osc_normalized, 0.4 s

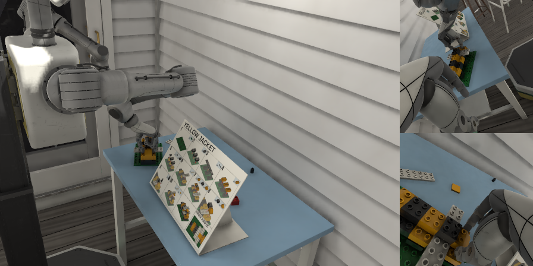R 419 98 813, 1 -1 -100, 91 -42 2, 17, tips 15 27 134, 16 72 136, 7 49 68, -11 47 60. L 367 435 899, 0 0 -100, -17 99 0, 23, tips 14 -23 134, 16 -78 135, 7 -47 80, -11 -43 71. Base. Camera -99 -1097 1572, 49 74 -46, 85 -52 6

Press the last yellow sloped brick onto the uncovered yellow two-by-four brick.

[0.067, -0.022, 0.216, -0.002, 0.002, 0.041, 0.54, -0.009, -0.046, 0.000, -0.002, 0.054, -0.003, 0.000, -0.005, 0.021, 0.000, -0.002, 0.018, 0.110, -0.555, -0.060, 0.003, -0.001, -0.047, 0.57, 0.000, 0.035, 0.013, -0.002, -0.045, 0.013, -0.006, 0.000, 0.006, 0.000, 0.000, 0.011, 0.000, 0.000, 0.000]
